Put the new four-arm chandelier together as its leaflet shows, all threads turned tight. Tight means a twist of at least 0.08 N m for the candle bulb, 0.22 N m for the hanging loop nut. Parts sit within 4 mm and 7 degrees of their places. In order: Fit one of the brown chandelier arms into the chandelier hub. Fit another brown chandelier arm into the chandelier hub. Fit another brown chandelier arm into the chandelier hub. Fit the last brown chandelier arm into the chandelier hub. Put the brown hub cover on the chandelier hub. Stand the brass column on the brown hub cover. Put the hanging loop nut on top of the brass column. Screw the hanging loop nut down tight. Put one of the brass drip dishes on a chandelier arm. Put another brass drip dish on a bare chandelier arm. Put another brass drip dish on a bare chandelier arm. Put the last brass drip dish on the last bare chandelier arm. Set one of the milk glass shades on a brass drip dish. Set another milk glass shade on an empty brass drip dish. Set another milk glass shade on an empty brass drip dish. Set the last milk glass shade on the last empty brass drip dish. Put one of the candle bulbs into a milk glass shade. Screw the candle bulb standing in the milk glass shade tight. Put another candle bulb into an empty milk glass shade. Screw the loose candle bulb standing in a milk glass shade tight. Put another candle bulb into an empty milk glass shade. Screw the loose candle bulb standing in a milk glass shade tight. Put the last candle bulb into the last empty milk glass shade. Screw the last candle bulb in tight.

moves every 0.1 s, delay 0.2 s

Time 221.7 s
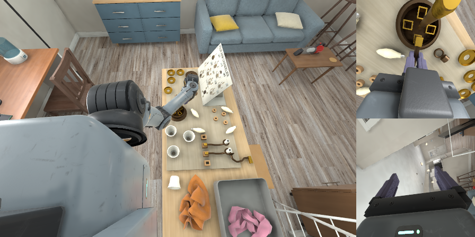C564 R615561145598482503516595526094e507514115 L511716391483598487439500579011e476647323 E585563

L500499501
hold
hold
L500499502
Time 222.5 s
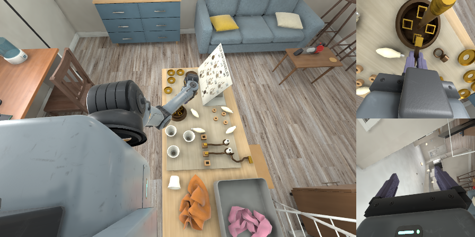C564 R615561145598482503516595526094e507514115 L511716392483598487439500579011e476647324 E585563

L500502500
L500504500
L500505500
L500505500
L500505499
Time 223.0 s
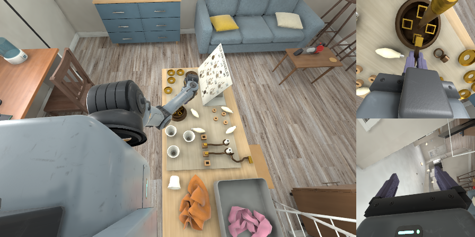C564 R615561145598482503516595526094e507514115 L511717391483598487439500579011e476647324 E585563

L500505500500501500500
L500505500
L500505500
L499506500
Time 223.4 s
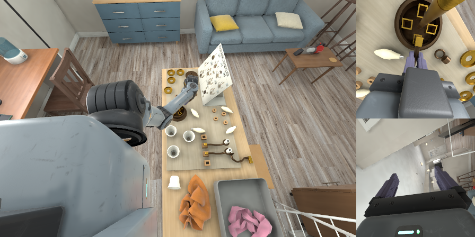C564 R615561145598482503516595526094e507514115 L511719391483598487440500580011e477647324 E585563

L500505501
L500505501
L500505501
L499505501
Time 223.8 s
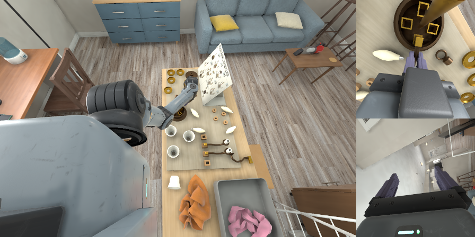C564 R615561145598482503516595526094e507514115 L511722391483598487440500580011e478647324 E585563

L499505501
L499505501
L499505501
L500505501
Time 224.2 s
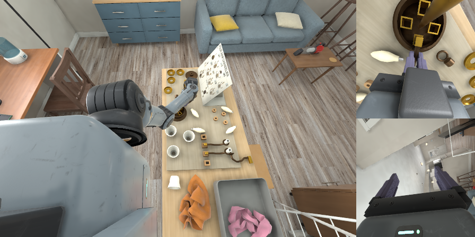C564 R611561144598482503516595526094e504514113 L508724389483598487439501580011e476647322 E585563

L500503501
hold
hold
L499500501500500500525
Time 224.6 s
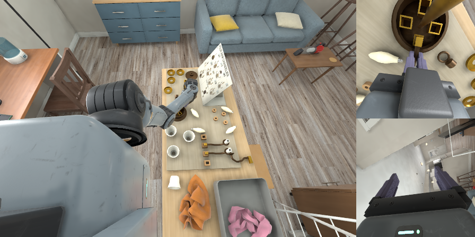C564 R611561144598482503516595526094e504514113 L508727389483598487440500580011e477646322 E585563

hold
hold
hold
hold
hold
